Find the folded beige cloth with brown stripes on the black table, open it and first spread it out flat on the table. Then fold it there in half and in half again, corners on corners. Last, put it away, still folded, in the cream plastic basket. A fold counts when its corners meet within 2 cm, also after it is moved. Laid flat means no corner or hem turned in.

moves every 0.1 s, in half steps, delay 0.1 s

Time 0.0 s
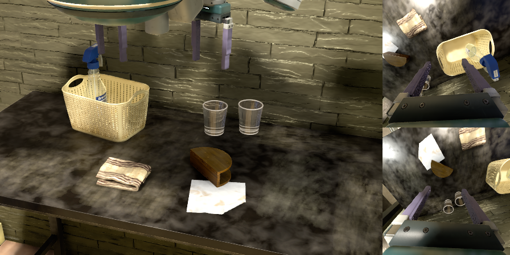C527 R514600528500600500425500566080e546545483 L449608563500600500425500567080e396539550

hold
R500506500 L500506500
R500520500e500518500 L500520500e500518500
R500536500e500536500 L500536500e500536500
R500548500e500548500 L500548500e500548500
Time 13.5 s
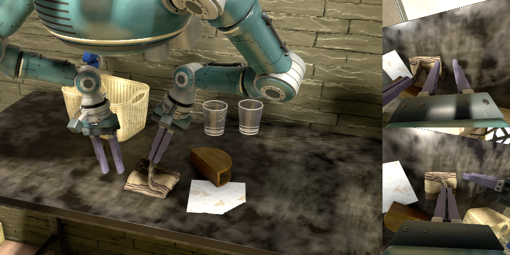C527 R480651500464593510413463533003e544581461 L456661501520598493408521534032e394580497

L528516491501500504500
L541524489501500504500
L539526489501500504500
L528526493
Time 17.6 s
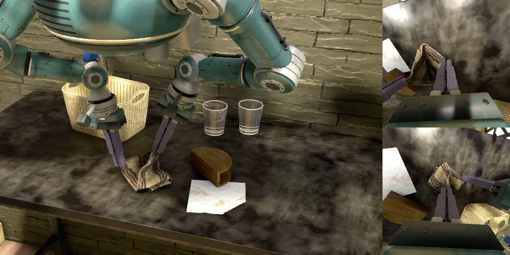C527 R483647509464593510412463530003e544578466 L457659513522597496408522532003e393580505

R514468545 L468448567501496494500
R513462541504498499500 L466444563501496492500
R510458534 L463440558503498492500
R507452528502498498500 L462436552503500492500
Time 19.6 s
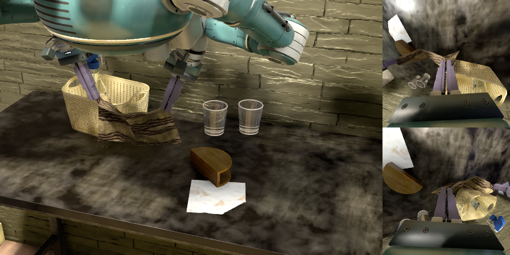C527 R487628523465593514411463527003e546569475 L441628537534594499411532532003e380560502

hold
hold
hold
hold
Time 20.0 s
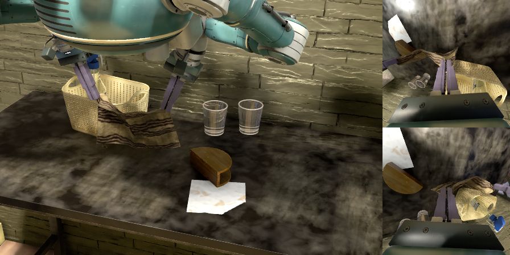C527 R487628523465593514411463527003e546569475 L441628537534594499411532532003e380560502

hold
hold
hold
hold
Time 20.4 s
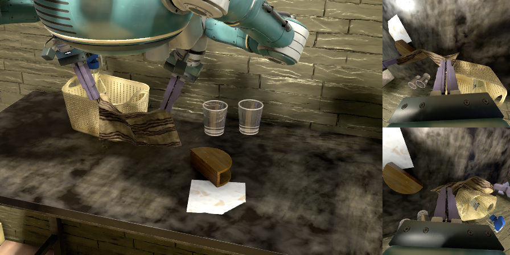C527 R487628523465593514411463527003e546569475 L441628537534594499411532532003e380560502

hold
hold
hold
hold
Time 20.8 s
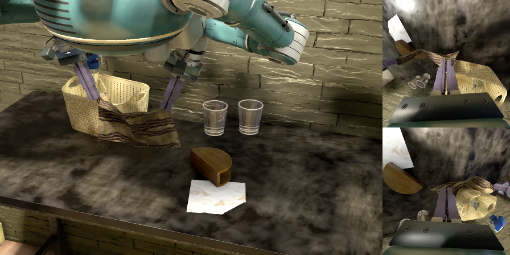C527 R487628523465593514411463527003e546569475 L441628537534594499411532532003e380560502

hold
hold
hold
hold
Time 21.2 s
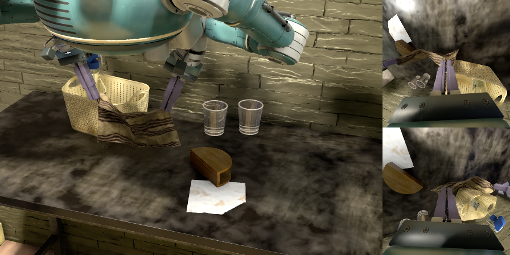C527 R487628523465593514411463527003e546569475 L441628537534594499411532532003e380560502

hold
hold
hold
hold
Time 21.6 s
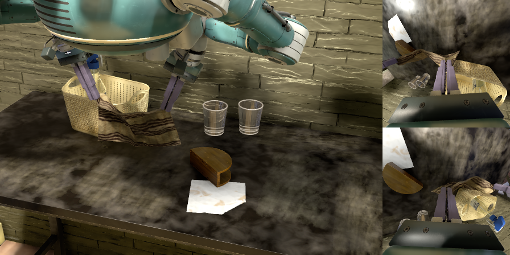C527 R487628523465593514411463527003e546569475 L441628537534594499411532532003e380560502

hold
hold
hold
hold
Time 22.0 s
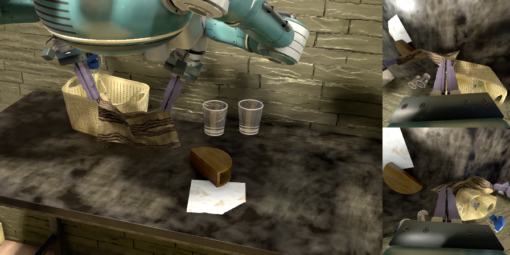C527 R487628523465593514411463527003e546569475 L441628537534594499411532532003e380560502

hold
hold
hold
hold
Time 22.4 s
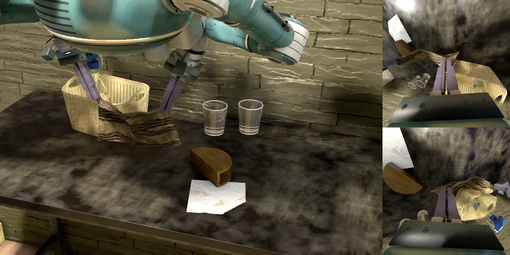C527 R487628523465593514411463527003e546569475 L441628537534594499411532532003e380560502

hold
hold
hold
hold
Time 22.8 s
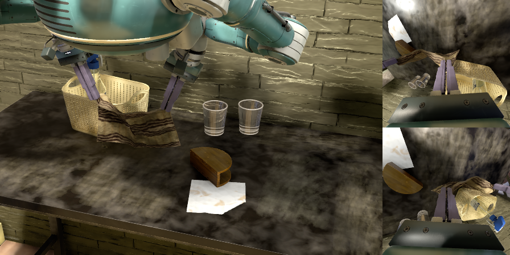C527 R487628523465593514411463527003e546569475 L441628537534594499411532532003e380560502

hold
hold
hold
R502518502502500498500 L499518504504500499500e509516485
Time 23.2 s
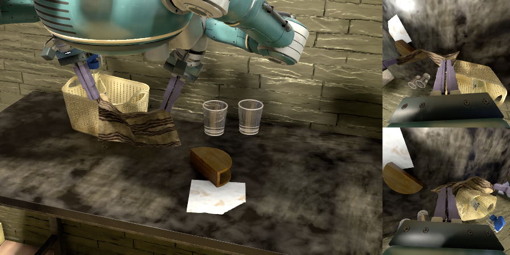C527 R487628523465593514411463527003e546569475 L441628537534594499411532532003e380560502

R504538503507500497500 L497536504506500499500e520532469
R500556488509500494500 L494556491508498501500e533542443
R494566466510500490500 L488566474511498504500e543536418
R484564442508502489500 L481564446509498504500e554520392
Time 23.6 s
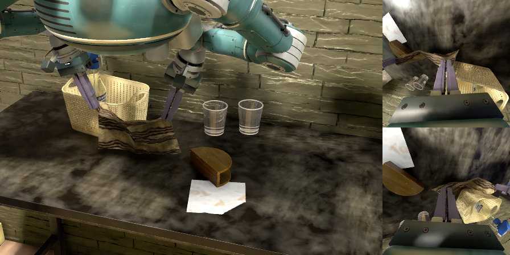C527 R487638520470593519410465525003e545574471 L439638536533594505411530533003e386567491

R477554425508502491500 L477552427507500505500e562502383
R475548422504500491500 L476548420503500509500e556490400
R477548427502500490500 L477550425499500508500e545488431
R479550435499502492500 L477552435494498509500e534492455
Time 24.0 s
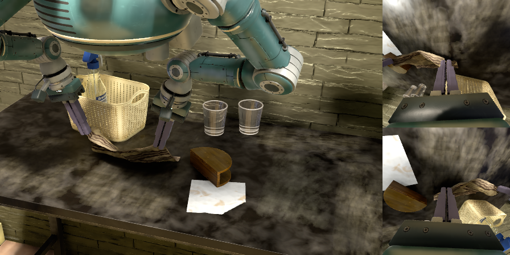C527 R482649505476595522408471525003e542581463 L435649521529595508409525534003e397566471

R481554438497502493500 L479552437492498509500e530498471
R482554442495500495500 L480552440490500508500
R482552444493500495500 L482552442490500508500
R483546448489500494500 L485548449488500508500
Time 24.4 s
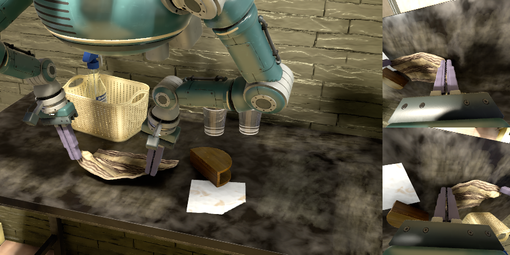C527 R478660493480596520407475526003e537587456 L431660508524597502408522532003e401566467

R486542455485500493500 L486542455486500508500
R490532468485502495500 L488532465486500508500
R492524474487502496500 L490526474488500508500
R497514485490500498500 L495516485
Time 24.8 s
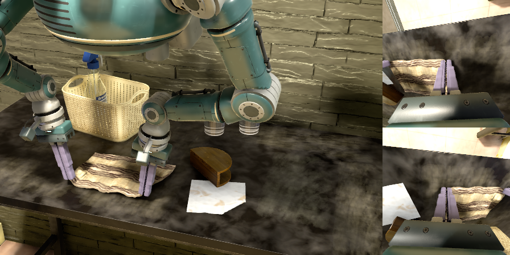C527 R475667485484598510406482529003e532590456 L428667500518598494407519530003e403569467

R499506494496500499533 L499506496498500502533
R500500500500500500500 L500500500
hold
hold
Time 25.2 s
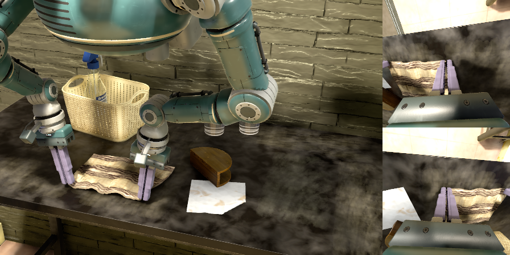C527 R475668485484598509406482530003e531590456 L428668500518598492406519530010e404570467

hold
hold
hold
hold
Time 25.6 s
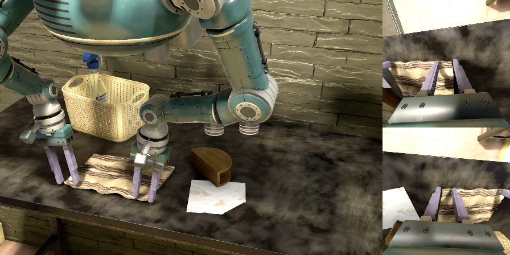C527 R475668484484598509406483529033e531590456 L428668500518598493406519530036e404570467

R500498500 L500498500
R500484498e507494507 L498484500
R502468498 L496468497
R503462496 L494462497e508478477
